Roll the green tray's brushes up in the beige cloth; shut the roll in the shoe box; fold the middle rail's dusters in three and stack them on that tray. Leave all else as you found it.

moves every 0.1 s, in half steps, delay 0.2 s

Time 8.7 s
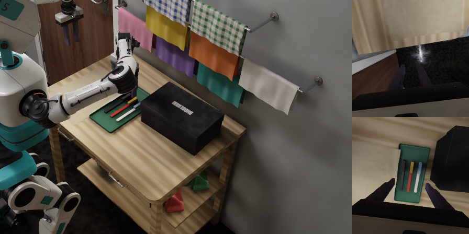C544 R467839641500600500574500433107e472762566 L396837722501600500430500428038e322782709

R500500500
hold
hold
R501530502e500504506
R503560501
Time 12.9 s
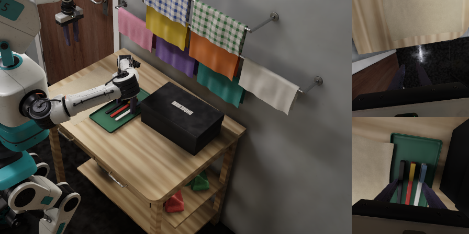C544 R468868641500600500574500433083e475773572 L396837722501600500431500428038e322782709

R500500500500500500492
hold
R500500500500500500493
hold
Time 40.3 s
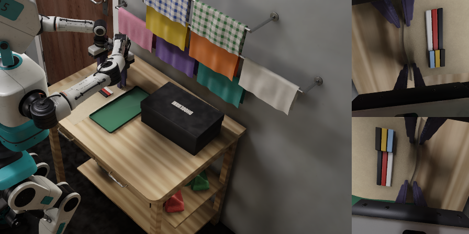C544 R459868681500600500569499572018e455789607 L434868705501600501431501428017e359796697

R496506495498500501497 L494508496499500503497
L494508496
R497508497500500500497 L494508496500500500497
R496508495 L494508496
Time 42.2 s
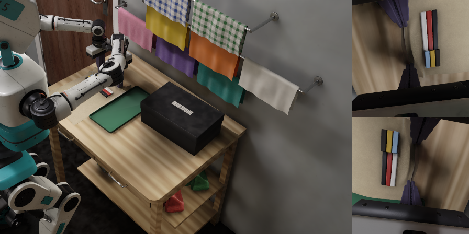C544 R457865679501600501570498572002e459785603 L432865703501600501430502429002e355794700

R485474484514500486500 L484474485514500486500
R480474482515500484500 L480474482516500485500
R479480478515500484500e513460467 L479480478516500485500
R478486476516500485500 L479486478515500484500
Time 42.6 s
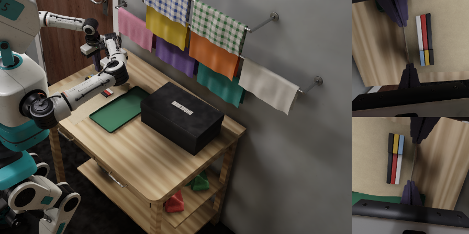C544 R454859675511599511569484571002e464777595 L429859699511599511431516429002e346791704

R476490475514500486500 L476492477515500484500
R476494475513500484500 L476496477516500485500e471488509
R476502475515500484500 L476500477516500485500e477494507
R477508474516500485500 L479506478516500485500e481502505
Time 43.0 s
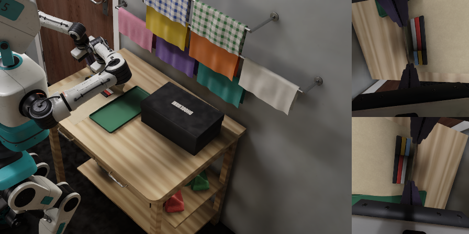C544 R449856670522595523566468568002e466771589 L424856694523594523434533432002e338789707

R479512478516500485500e497488499 L480512482516500485500
R481520479513500484500 L484516485516500485500e491516504
R483520483513500484500e494496513 L487516488514500486500e493520503
R486526486512500487500 L489518489512500487500e496518501
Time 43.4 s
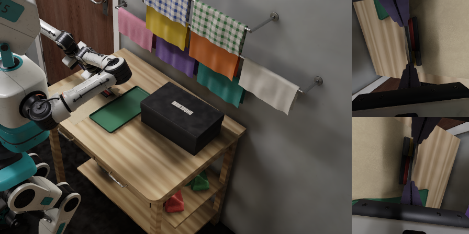C544 R444858665533588535561452563002e465768589 L419857690534587535439548438002e334790708

R493514492508500493500 L493508494
hold
hold
hold
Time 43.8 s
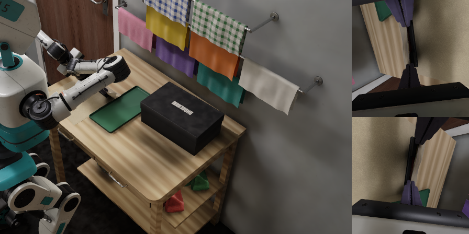C544 R442862663539582541557443559002e464770591 L417860688540582541443557441002e334792708

hold
R497502497501500497500 L499498498503500497500
R494502496505500496519 L498496494505498496519
hold
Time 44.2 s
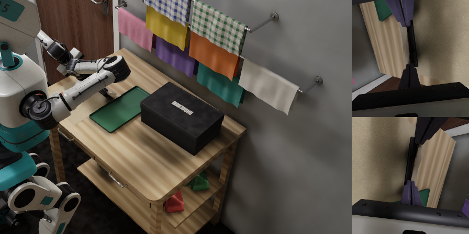C544 R442861663539582541557443559002e464770591 L417860688540582541443557441002e334792708

R499502498
hold
hold
hold
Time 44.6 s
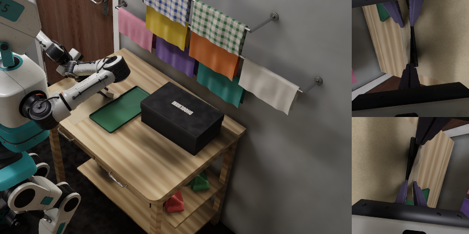C544 R441862662541581543556441558021e464770591 L417860687541581543444559442016e334793708

R497500499 L497500499
R491500493 L491500493
R484498485 L484498485
R480496480 L479496478
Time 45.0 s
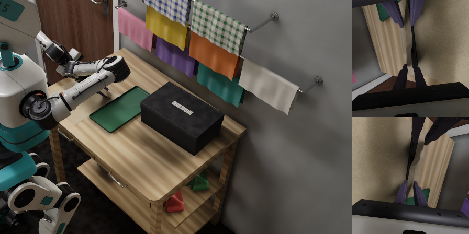C544 R441862662541581543556441558021e464770592 L417860687541581543444559442021e334793708

R478492476 L475494473
R475480473 L472486472
R475472473 L475480473
R483480483 L485486484
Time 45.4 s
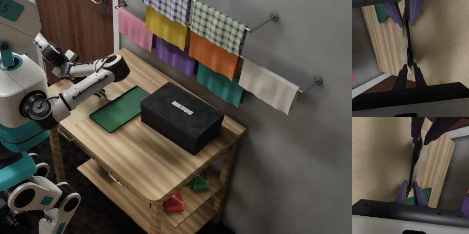C544 R436860657541581543556441558021e463769592 L412859682541581543444559442021e334792708

L494496496500500500500
R500500500
L500500500
R502498499498500501504 L502500499497498499503
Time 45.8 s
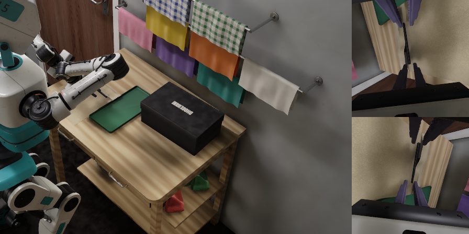C544 R433857654541581543556441558021e463767591 L409856679541581543444559442021e334791708

R508494493495502504500 L504498500488492492500
R514490486492502507509e514484474 L505496502479486484504
R518486480490500508500 L503494503475482484500
R520486480490500508504 L505494502474480482507
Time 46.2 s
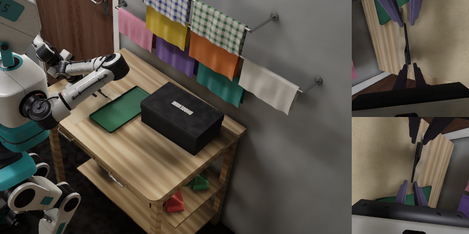C544 R434856653539583540558444559026e464766588 L410856679543581540449558436021e330793709

R518488480491500510500 L505496502472480483500
R519486482491500510504 L505494502473480485500
R519486482490500508500 L503494503473480485500
R518488480490500508510 L505494502473480485505
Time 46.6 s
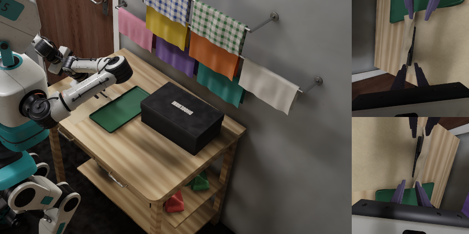C544 R439853648534588534561452563038e468764579 L411854680548582530467548419028e321796710

R516494481491500510500 L505496502471482485500
R516498481491500510510 L505494502472482487500
R514502482490502508500 L505494502470480488500
R515502484488502509509 L505496502470480488504
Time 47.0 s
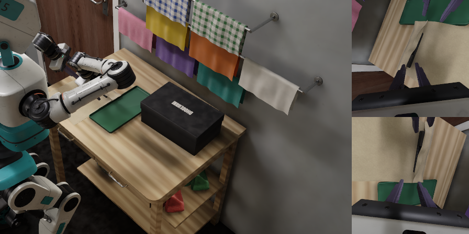C544 R442851644527592528564461566057e471764572 L412853680554582520484533407033e313799710

R514502482489500511500 L503496503470482490500
R514500482491500510510 L505494502470482490503e467502497
R514500482491500510500 L505494502469480490500
R515502484489500511510 L503496503469480492500
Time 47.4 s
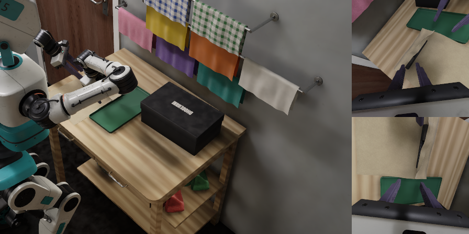C544 R446851640520596521567471569076e473765567 L413852681558581509501511401040e306800709

R515502484489500511500e503502486 L505496502469482492500
R516500481489500511509 L505496502469482492504
R514500482490500508500 L503494503467482493500
R514502482490500508510 L505496502468484495503
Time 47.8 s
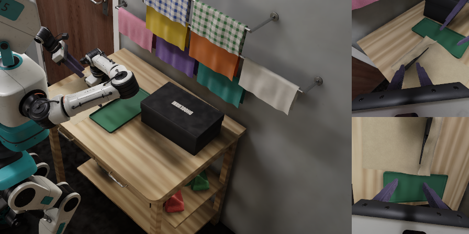C544 R449852637513598513569482571095e475766563 L414851681563578500515487402044e301802708

R514502482489500511500 L505496502468484495500
R514500482489500511509 L505496502466482496500
R515500484491500510500 L503496501467482497500
R515500484490500508500 L503498503467484497504
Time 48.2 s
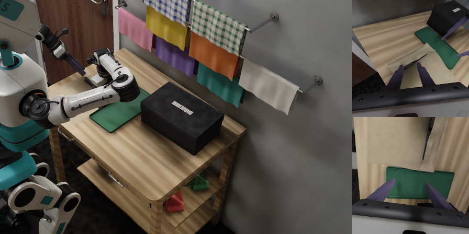C544 R452852633505600505569493572114e476768561 L415850682566574489527463411047e296803707

R508500488493500505500 L505498502467484497500
L503498503467484497503
L503496503468486499500
L503496503466486500500
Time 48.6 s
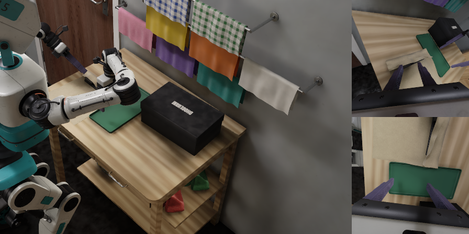C544 R454852630500600499569500572115e476769560 L416850682570569480536442427054e294805706

L505500502466486500500
L505500502467486502505
L503498503465486503500
L503498503465488503500
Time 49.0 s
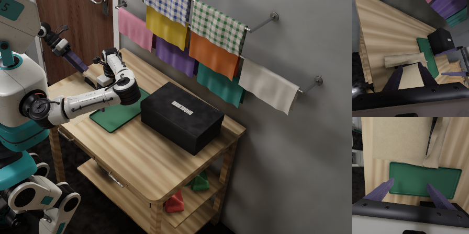C544 R454852630500600500570500572115e476769560 L416849683572563471543426449059e292807705

L503500503467488502500e497502499
L504498500465488505504
L503498503465488505500
L503500503465490505503
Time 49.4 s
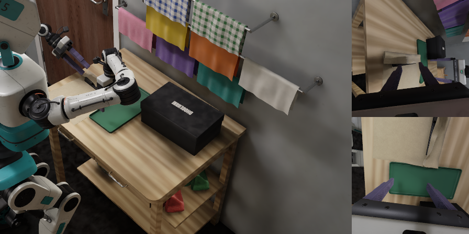C544 R454852630501600500570500572115e476769560 L417849684574555462549417474063e292808705

L503502503465490505500
L503500503464490507500
L503500503464492507500
L503500503464492507505
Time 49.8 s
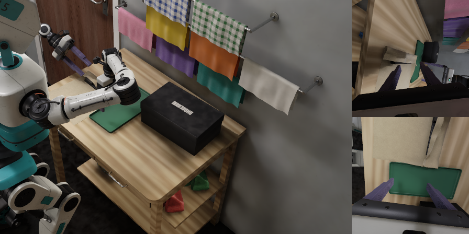C544 R454852630501600500570500572115e476769560 L418849684576547455553415501066e293811705

L503502503465492509500
L501502504465494509500
L501502504465494509500
L503500503465494509504
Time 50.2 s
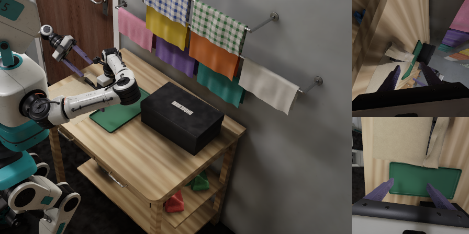C544 R454852630501600500570500572115e476769560 L418849685576538448557423527071e294815704

L503502503465496509500
L504502505465496509503
L504502505466496511500e514530492
L501502504466498511500e515540488
